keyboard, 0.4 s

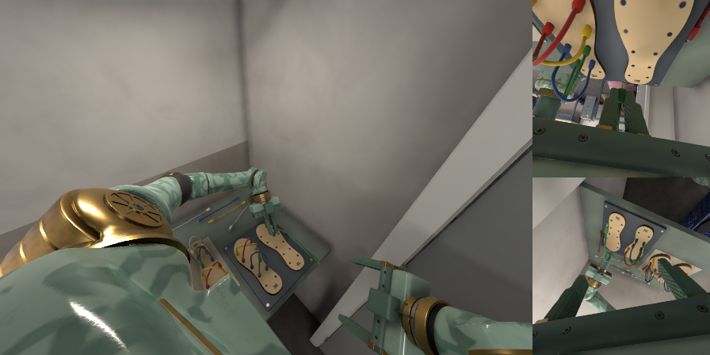R 174 402 136, -31 76 57, -37 46 -81, 100. L 26 587 399, 30 76 -57, 88 1 48, 11. Base. Head 46 39. Camera 707, 0 63 78, 100 0 0

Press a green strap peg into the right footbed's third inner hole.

L> d12 f44 s1 k2 l2 x11
